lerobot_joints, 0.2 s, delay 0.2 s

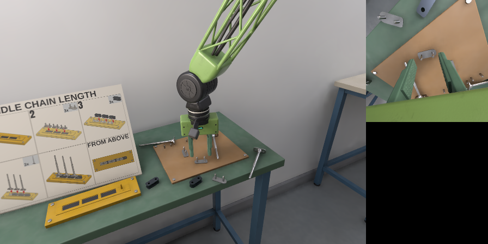R joints 0 46 99 0 36 53, 892 -1 860, 0 0 -100, 80 60 0, 46. Torso joints 621. Base. Camera 568 488 1299, 55 -69 -47, -81 -58 -8
{"j1.pos": 0.1, "j2.pos": 45.8, "j3.pos": 98.6, "j4.pos": 0.0, "j5.pos": 35.6, "j6.pos": 53.1, "grip.pos": 45, "t1.pos": 620.7, "forward.pos": 0.0, "left.pos": 0.0, "turn_left.pos": 0.0}

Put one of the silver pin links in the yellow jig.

{"j1.pos": 0.1, "j2.pos": 47.4, "j3.pos": 99.0, "j4.pos": 0.0, "j5.pos": 33.5, "j6.pos": 53.1, "grip.pos": 39, "t1.pos": 620.7, "forward.pos": -0.1, "left.pos": -0.2, "turn_left.pos": 0.0}
